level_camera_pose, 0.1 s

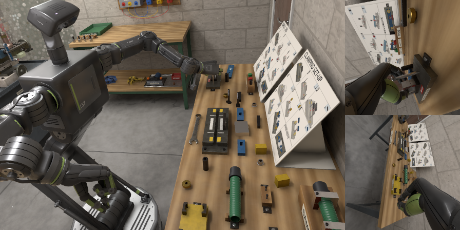R -217 502 414, 27 91 -30, 69 4 73, 0, tips 14 37 123, 19 48 125, 6 44 68, -10 41 60, -22 40 55. L 153 640 1373, 18 52 84, -98 3 19, 24, tips 14 -28 124, 24 -67 125, 6 -67 125, -10 -43 56, -22 -42 51. Base. Camera 703, -6 54 84, 99 12 0
R446626354527591470569504573000t500500500i500500500m500500500r500500500l500500500 L538660593518552584402503519024t500500500i500500500m500500500r500500500l500500500 B500500500

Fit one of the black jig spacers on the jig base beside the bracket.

Rt500504499i500502500l501500501 L538655593519553583402502521026t501502500m499500500r500504505l501502506
